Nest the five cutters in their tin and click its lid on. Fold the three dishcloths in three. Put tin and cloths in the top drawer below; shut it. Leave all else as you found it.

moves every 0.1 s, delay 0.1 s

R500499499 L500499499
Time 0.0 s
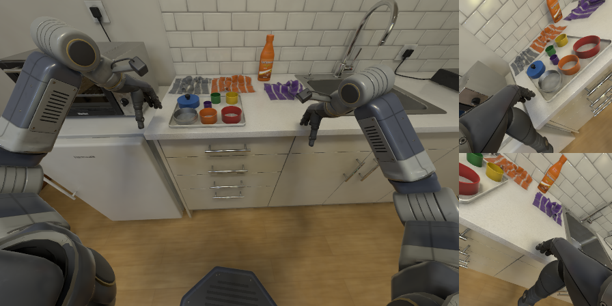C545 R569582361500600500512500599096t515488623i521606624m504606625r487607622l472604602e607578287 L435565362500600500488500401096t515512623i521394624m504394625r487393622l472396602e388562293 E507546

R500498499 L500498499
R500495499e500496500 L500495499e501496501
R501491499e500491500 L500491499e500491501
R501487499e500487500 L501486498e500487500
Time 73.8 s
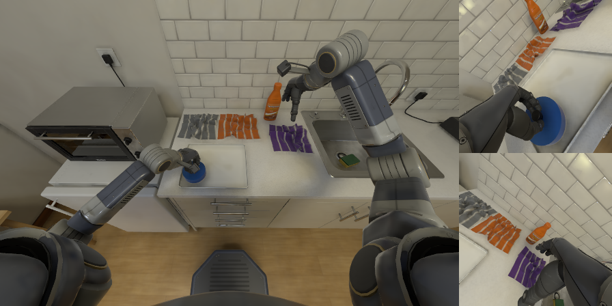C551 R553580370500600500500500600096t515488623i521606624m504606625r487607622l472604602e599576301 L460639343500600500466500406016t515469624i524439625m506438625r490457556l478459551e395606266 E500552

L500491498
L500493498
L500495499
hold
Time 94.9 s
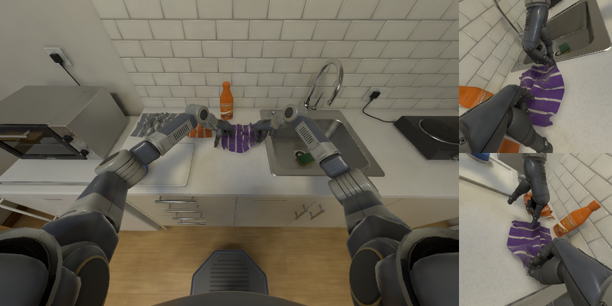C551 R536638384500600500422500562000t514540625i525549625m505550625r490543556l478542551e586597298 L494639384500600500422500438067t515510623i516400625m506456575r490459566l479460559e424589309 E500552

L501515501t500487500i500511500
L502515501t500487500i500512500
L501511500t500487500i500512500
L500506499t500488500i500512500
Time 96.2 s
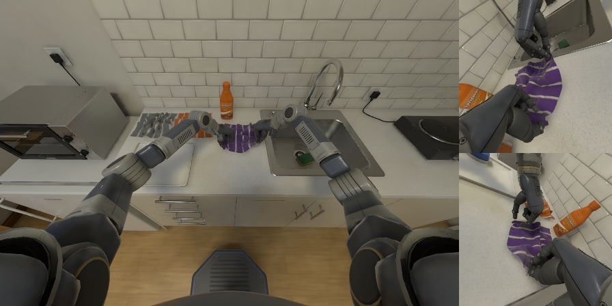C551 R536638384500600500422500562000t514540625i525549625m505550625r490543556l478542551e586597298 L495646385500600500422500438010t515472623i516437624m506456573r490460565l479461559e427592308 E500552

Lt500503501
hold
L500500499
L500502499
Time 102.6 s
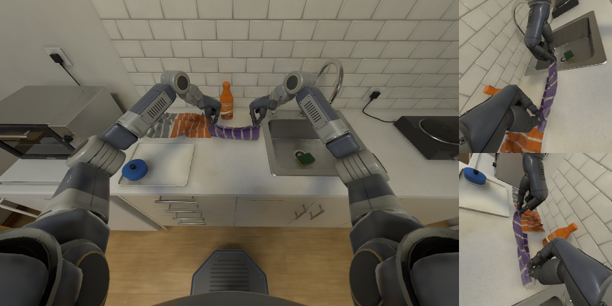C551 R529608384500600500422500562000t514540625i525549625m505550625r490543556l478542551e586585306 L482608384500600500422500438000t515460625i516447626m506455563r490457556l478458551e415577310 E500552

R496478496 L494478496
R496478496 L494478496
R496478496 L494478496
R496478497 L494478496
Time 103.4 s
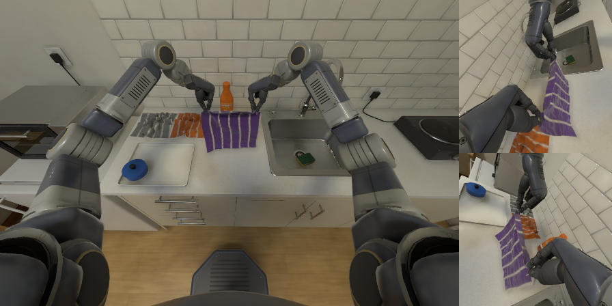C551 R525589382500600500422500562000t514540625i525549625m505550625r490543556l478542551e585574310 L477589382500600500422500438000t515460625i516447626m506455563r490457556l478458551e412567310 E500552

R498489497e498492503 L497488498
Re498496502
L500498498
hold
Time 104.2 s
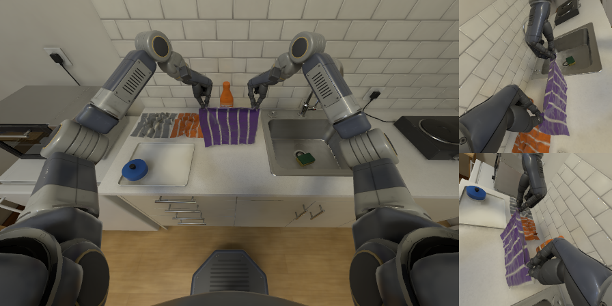C551 R525585381500600500422500562000t514540625i525549625m505550625r490543556l478542551e585571311 L475584381500600500422500438000t515460625i516447626m506455563r490457556l478458551e411565310 E500552

R500499499
hold
hold
hold
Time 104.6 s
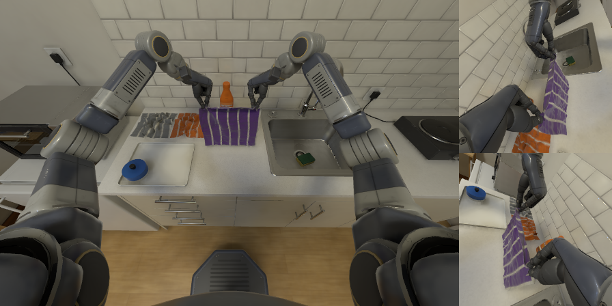C551 R524585381500600500422500562000t514540625i525549625m505550625r490543556l478542551e585571311 L475585381500600500422500438000t515460625i516447626m506455563r490457556l478458551e411565310 E500552

hold
hold
hold
hold
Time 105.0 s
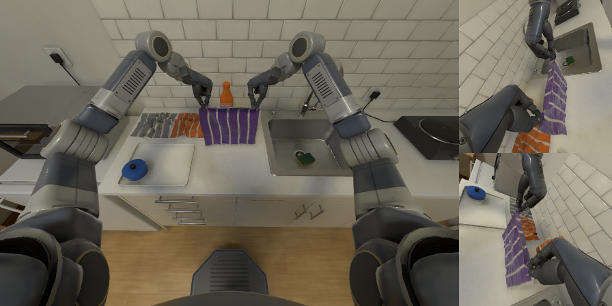C551 R524585381500600500422500562000t514540625i525549625m505550625r490543556l478542551e585571311 L475585381500600500422500438000t515460625i516447626m506455563r490457556l478458551e411565310 E500552

hold
hold
hold
hold
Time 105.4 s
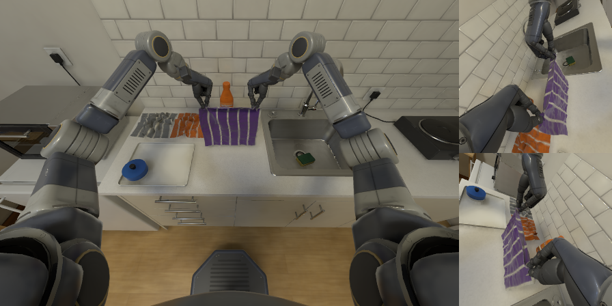C551 R524585381500600500422500562000t514540625i525549625m505550625r490543556l478542551e585571311 L475585381500600500422500438000t515460625i516447626m506455563r490457556l478458551e411565310 E500552

hold
hold
hold
hold
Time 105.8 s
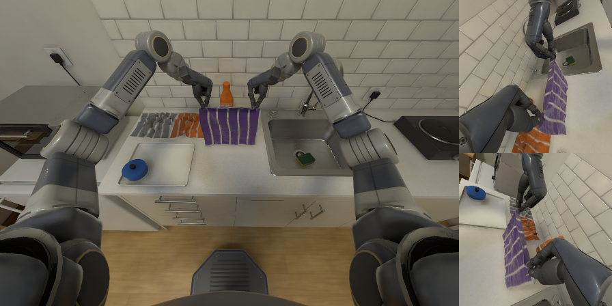C551 R524585381500600500422500562000t514540625i525549625m505550625r490543556l478542551e585571311 L475585381500600500422500438000t515460625i516447626m506455563r490457556l478458551e411565310 E500552

hold
hold
hold
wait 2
R500501495 L500502496
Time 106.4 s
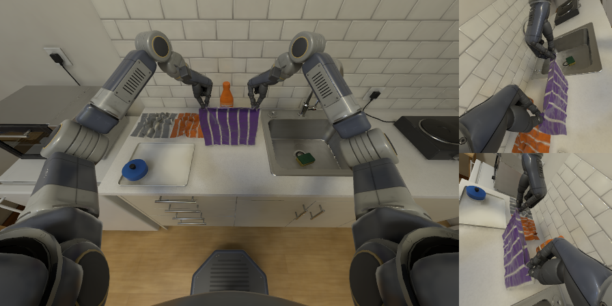C551 R524585381500600500422500562000t514540625i525549625m505550625r490543556l478542551e585571311 L475585381500600500422500438000t515460625i516447626m506455563r490457556l478458551e411565310 E500552

R501504492 L500504492
R501507488 L499507488
R500509484 L499509484e491506494
R500511482 L499510482
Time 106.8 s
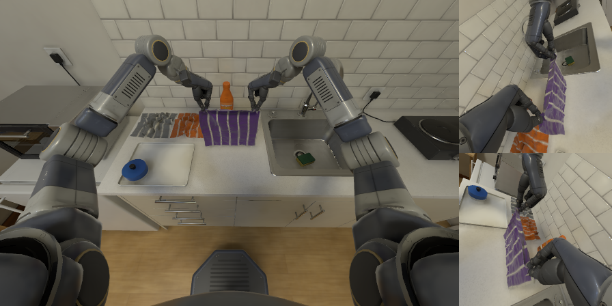C551 R525587378500600500422500562000t514540625i525549625m505550625r490543556l478542551e586574310 L475587379500600500422500438000t515460625i516447626m506455563r490457556l478458551e410567309 E500552

R500510482 L500511482
R501510483 L500511483
R501511483 L499510483
R500510482 L500510482
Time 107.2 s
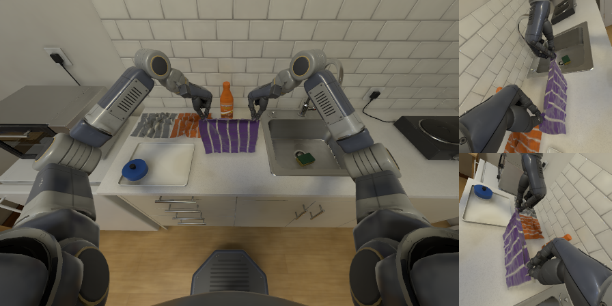C551 R525592371500600500422500562000t514540625i525549625m505550625r490543556l478542551e590580306 L475592371500600500422500438000t515460625i516447626m506455563r490457556l478458551e405571305 E500552

R500510482 L500510482
R501510482e507509491 L500510482
R500509482 L499510482
R500510482 L499509482
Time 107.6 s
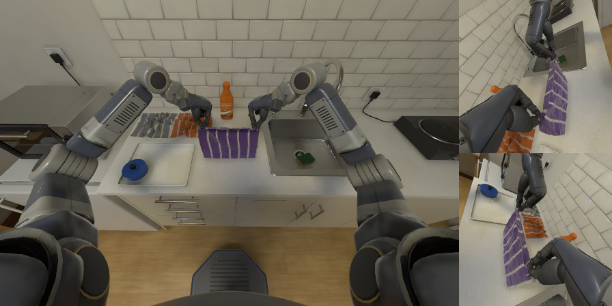C551 R525597364500600500422500562000t514540625i525549625m505550625r490543556l478542551e593585302 L475596364500600500422500438000t515460625i516447626m506455563r490457556l478458551e401576301 E500552

R500510482 L500510482e493507491
R500510482 L500510482
R500510482 L500510482
R500510482 L499510482
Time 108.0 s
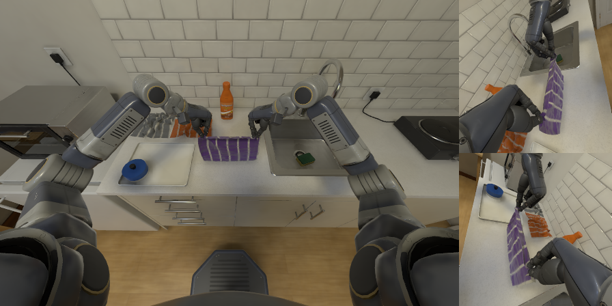C551 R525601356500600500422500562000t514540625i525549625m505550625r490543556l478542551e595590297 L475601356500600500422500438000t515460625i516447626m506455563r490457556l478458551e398580297 E500552

R501510482 L499510482
R501510482 L500510483
R500510483 L500510483
R500510483 L500510483
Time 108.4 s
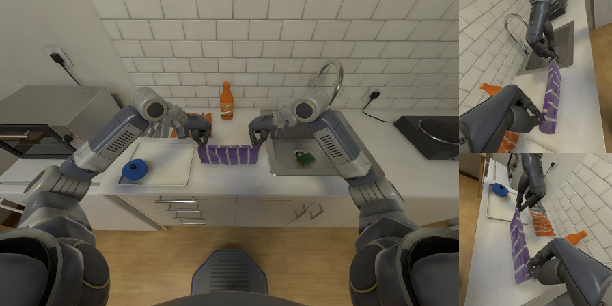C551 R525606349500600500422500562000t514540625i525549625m505550625r490543556l478542551e596596292 L475606349500600500422500438000t515460625i516447626m506455563r490457556l478458551e396585292 E500552

R500511483e504509487 L500511483e495507489
R500513485 L500513485
R501514487 L499514486
R500515487 L500515487
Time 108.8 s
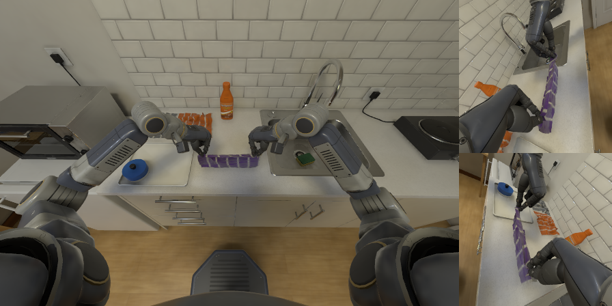C551 R525612342500600500422500562000t514540625i525549625m505550625r490543556l478542551e598601286 L475611342500600500422500438000t515460625i516447626m506455563r490457556l478458551e394589287 E500552

R500516487 L500516488
R500516488 L500516488
R500515488 L500515488
R500515488 L500515488
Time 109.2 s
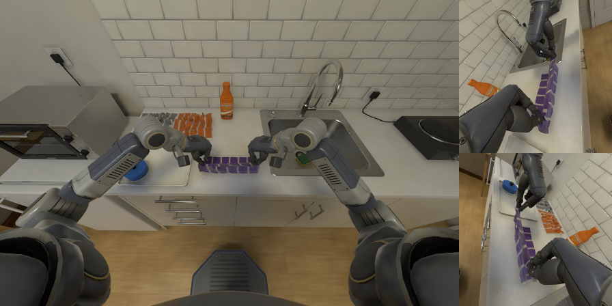C551 R525619337500600500422500562000t514540625i525549625m505550625r490543556l478542551e597607279 L475619337500600500422500438000t515460625i516447626m506455563r490457556l478458551e393594281 E500552

R500516488 L500516488
R500516488 L500516488
R501516488 L499516488e498508486
R501516488e498509482 L499515487
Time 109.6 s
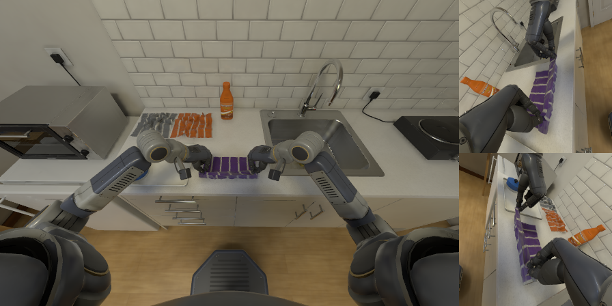C551 R525625332500600500422500562000t514540625i525549625m505550625r490543556l478542551e595613271 L475625333500600500422500438000t515460625i516447626m506455563r490457556l478458551e393600275 E500552

R500515488 L500514488
R500511490 L500512491
R500507494 L500508494
R500503497
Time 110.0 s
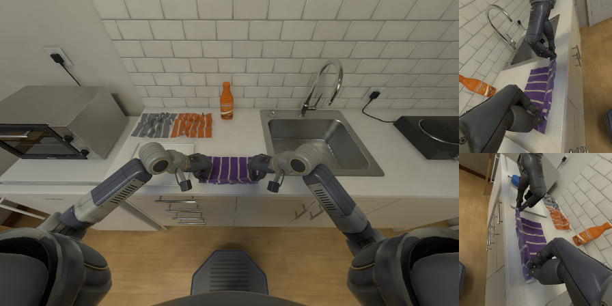C551 R525632327500600500422500562000t514540625i525549625m505550625r490543556l478542551e594617263 L475632328500600500422500438000t515460625i516447626m506455563r490457556l478458551e393603269 E500552

hold
hold
hold
hold
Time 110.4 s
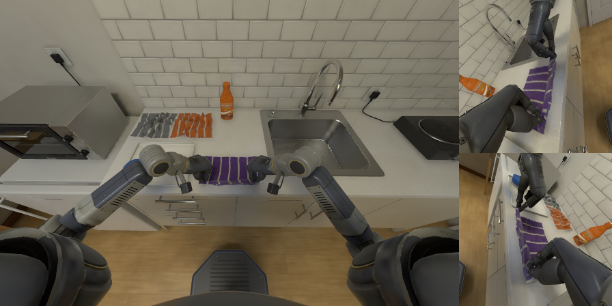C551 R525633327500600500422500562000t514540625i525549625m505550625r490543556l478542551e594617262 L475633327500600500422500438000t515460625i516447626m506455563r490457556l478458551e393603268 E500552

R501500499
hold
R501500499
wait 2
R500501501498500500500 L500501501498500500500
R501502504496500500500 L500502503496500500500
R501503507494500500500 L500504507494500500500
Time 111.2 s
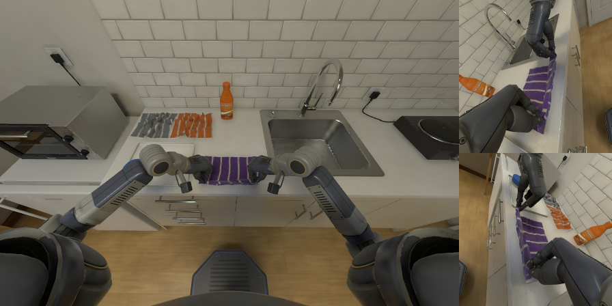C551 R525634327500600499422501562000t514540625i525549625m505550625r490543556l478542551e594617263 L475633328500600499422499438000t515460625i516447626m506455563r490457556l478458551e393603269 E500552

R500505510492500500500 L500505510492500500500
R500506511490500500500 L500505511490500500500
R501506510490500500500 L500506511490500500500
R500505510491500500500 L500506510491500500500
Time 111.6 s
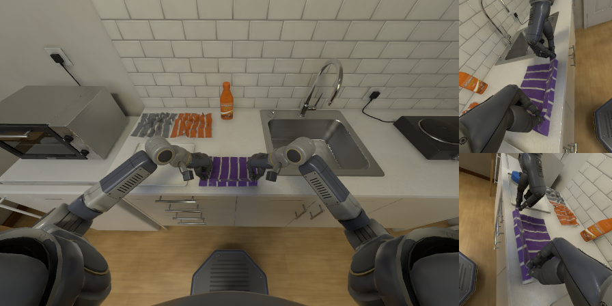C551 R525636331500599489422507562000t514541625i525549625m505550625r490543556l478542551e594614271 L475635331500599488422493438000t515460625i516447626m506455563r490457556l478458551e395601276 E500552

R500505510491500500500 L500505509491500500500
R500507510491500500500 L500506510491500500500
R501508510491500500500 L499508510490500500500
R501508510490500500500 L499508510490500500500
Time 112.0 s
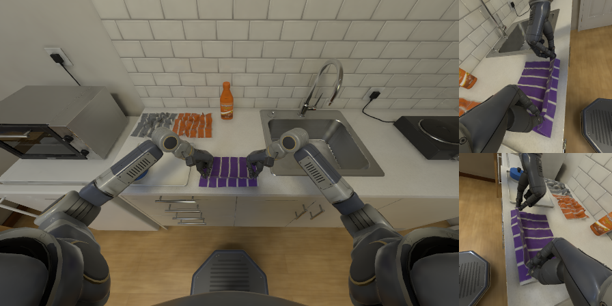C551 R525639335500596472422518560000t514541625i525549625m505550626r490543556l478542551e593610279 L475638336500596472422483441000t515461625i516447626m506455563r490457556l478458551e398599283 E500552

R500508509490500500500 L500508510491500500500
R500508509491500500500 L500509509491500500500
R501509509492500500500 L499509508491500500500
R501509508492500500500 L499509508492500500500
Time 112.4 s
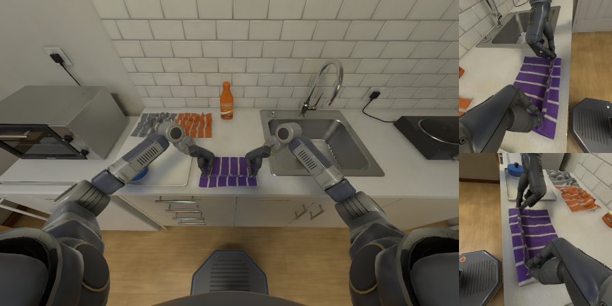C551 R525643339500590457422527556000t514541625i525549625m505550626r490543556l478542551e590607286 L475642340500590457421474444000t515461625i516447626m506455563r490457556l478458551e403597290 E500552

R501510508493500500500 L500510508493500501500
R501510508494500500500 L500510508494500501500e511495513
R501509507495501500500 L499509507495500500500e509495511
R500507504496500500500 L499507505497500500500
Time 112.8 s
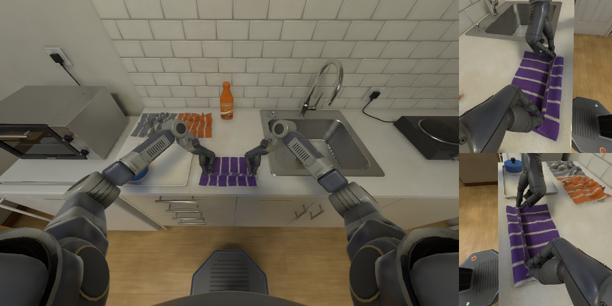C551 R525647343500585447422533553000t514541625i525549625m505550626r490543556l478542551e587604292 L475647343500585447421467448000t515461625i516448626m506455563r490457556l478458551e408596295 E500552

R500505502498500500500 L500505502498500500500
hold
hold
hold
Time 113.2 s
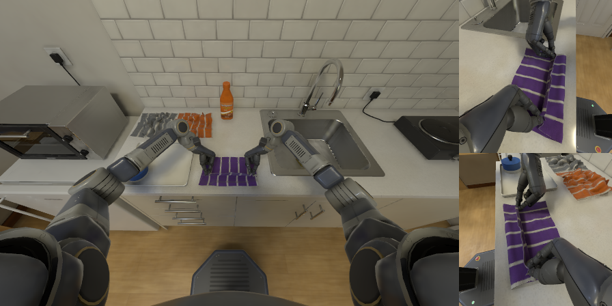C551 R525649345500583444422535552000t514541625i525549625m505550626r490543556l478542551e585603294 L475649345500582443421465449000t515461625i516448626m506455563r490457556l478458551e410595297 E500552

hold
Lt503469485
R500500500t503522491i496491496m500492494r500500502l500499501 L500500500t502478490i504521490m500501503r500501502l500501501
Rt502503497i500506501m501505498r500499504l501497503 Lt501496496i501503497m500501506r500501503l501503503
Rt501490499i499513500m501513499r500498508l501498507 Lt500508499i499488500m500502508r500502508l501502507
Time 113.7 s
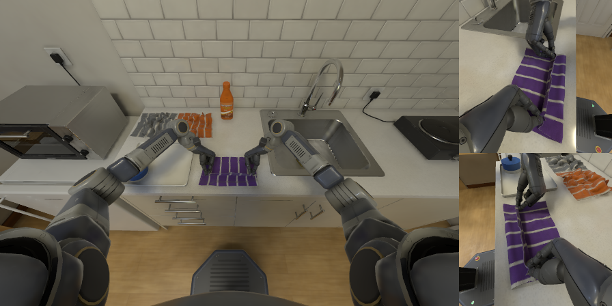C551 R525649345500583444422535552000t514541625i525549626m505550626r490543556l478542551e585603294 L475649345500583444421465449000t515461625i516448626m506455563r490457556l478458551e410595298 E500552

Rt501486500i500515500m501513500 Lt500511500i499488500m500501508r500501505
Rt500486501i499511499m501510501r500499505l500500504 Lt499511501i498488500m500501504l500500504
Rt500494500i499504499m500504500 Lt500505501i499496500m500500502r500500502l500500502
Rt500499500m500501500r500500502l500500501 Lt500501500m500499502
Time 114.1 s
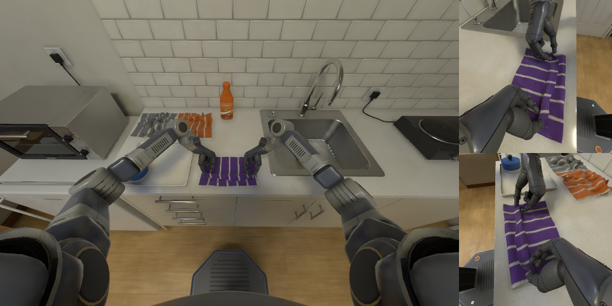C551 R525649345500583444422535552020t515530624i524565626m506564625r490540564l479539558e585603294 L475649345500583444421465449009t515470624i516436625m506457573r490459563l479461558e410595298 E500552

Rt500501500i500498500 Li500501500r500500502
R501500500 L500500500r500500502
R501500501m500499500 L499500501
R500500503 L499500503
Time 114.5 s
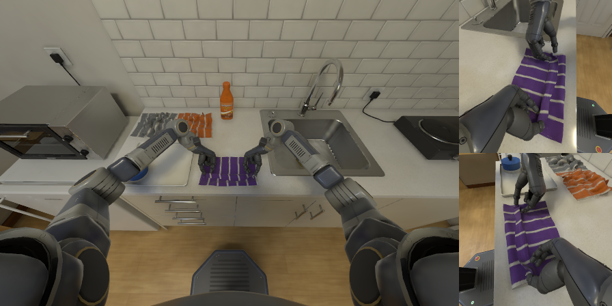C551 R526649345500583444422535552020t515529624i524564625m506565625r490540566l478539559e585603294 L475649345500583444421465449010t515471624i515435625m507456574r490459565l478461559e410595298 E500552

R500500504m500500501 L500500504
R501500505 L500499505
R501500506 L499499506
R501500507 L499499507
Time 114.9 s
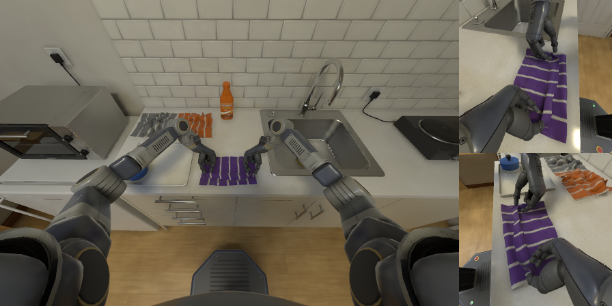C551 R526650347500583444422535552019t515529624i524564625m506563625r490540566l478539559e584602296 L474649347500583444421465449010t515471624i515435625m507456575r490459566l478461559e412595299 E500552

R501499507m500502501 L500499507
R501499506 L500499506
R500499506m500502500 L499499506
R500497507m500502500e496491509 L499496507
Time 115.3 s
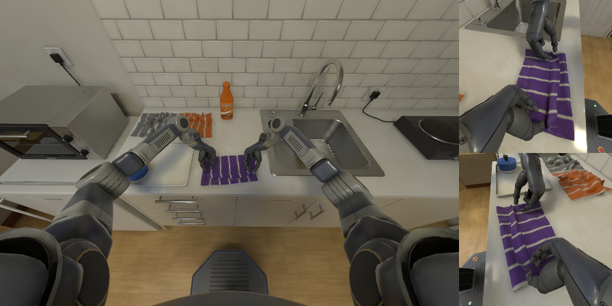C551 R526649351500583444422535552020t515529624i524564625m506564625r490540566l478539559e582600298 L474649351500583444421465449010t515471624i515435625m507456575r490459566l478461559e414593301 E500552

R501494508 L500494508
R501492509 L500493509
R501492509500499501500m500499500 L499492509500501500500
R501491508502496502500 L499491508502504498500
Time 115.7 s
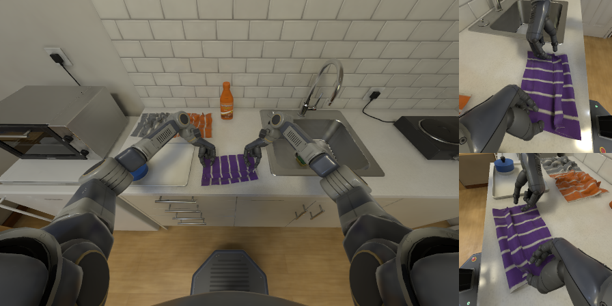C551 R526648354500583444422535552021t515529624i524564625m506565626r490540566l478539559e581597302 L474648354500583444421465449010t515471624i515435625m507456575r490459566l478461559e416591304 E500552

R501490507504493504500 L499490507504507496500
R501488507506491505500 L499489506505509495500
R501488506506490506500 L499488506506510494500
R501489506506490506500 L499488507506510494500
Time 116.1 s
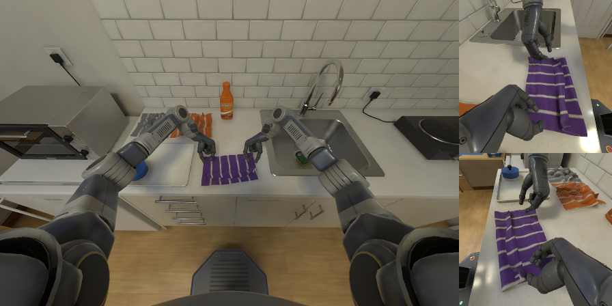C551 R527643359501586448415528546020t515529624i524564625m506564625r490540566l478539559e579594304 L473643359499585448415472455010t515471624i515435625m507456575r490459566l478461559e418589306 E500552

R501489506506490506500 L499489506506510494500
R500491504504492505500 L499492504505508495500
R500494502503495503500 L500494502503505497500
hold
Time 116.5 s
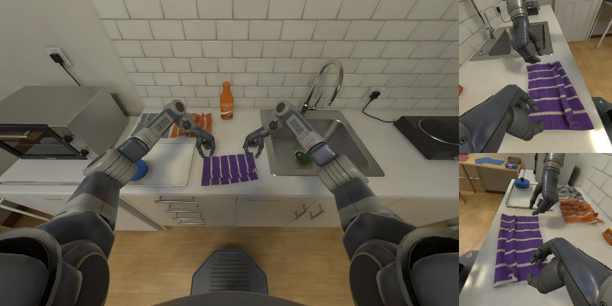C551 R527639362500589455408517534020t515529624i524564625m506564625r490540566l478539559e578592306 L473639363500590455407483466010t515471624i515435625m507456575r490459566l478461559e419587307 E500552

L500498499
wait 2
R500499499i500501500
Rt500496501i500507502m500497497
Rt499484502i498520503m499485485
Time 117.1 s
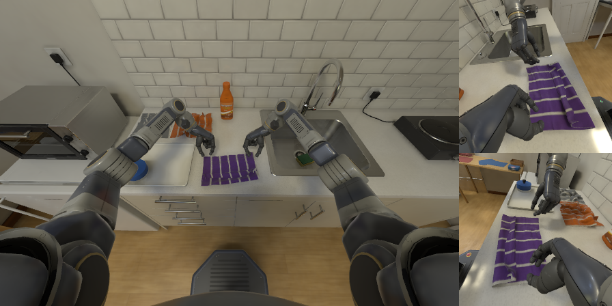C551 R527639363500590457407515533020t515529624i524564625m506564625r490540566l478539559e578592306 L473638363500590456407484468010t515471624i515435625m507456575r490459566l478461559e420587308 E500552

Rt500469501i496531501m499479468
Rt500465498i493532496m500484457
Rt500474496i494521495m501494470
Rt500487497m501499486
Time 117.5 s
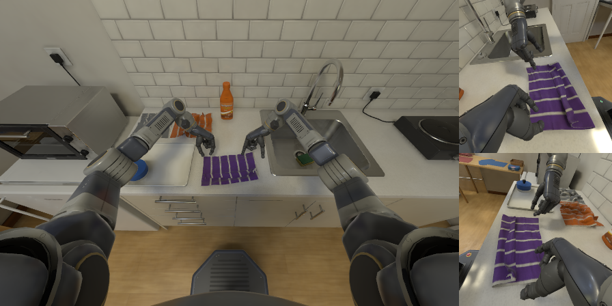C551 R527639363500590457407515533060t515496625i518599626m506542585r490540566l478539559e578592306 L473638363500590456407484468010t515471624i515435625m507456575r490459566l478461559e420587308 E500552

Ri498506498m500500495
Rm500501496
hold
R500500499501499500500t500507501i499491501 L500500499501501500500t500505500i500495500
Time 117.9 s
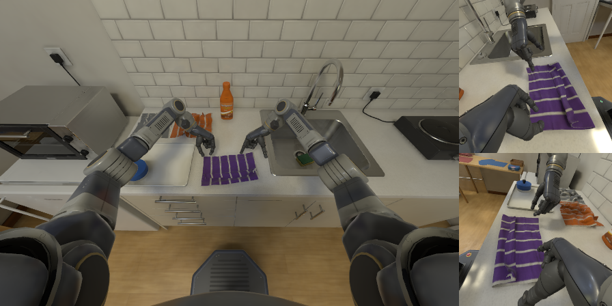C551 R527639363500590457407515533071t515488623i515605624m506543575r490540566l478539559e578592306 L473638363500590456407484468010t515471624i515435625m507456575r490459566l478461559e420587308 E500552

R500500499502498500500t500512502i500489502 L500500499502501500500
R499500500503497501500t500514501i500488501 L500500499503502499500
R499501502504495501500t500512500i500488500 L499501499504504499500
R499502503505494501500t500510500i500489500 L499502500505505499500
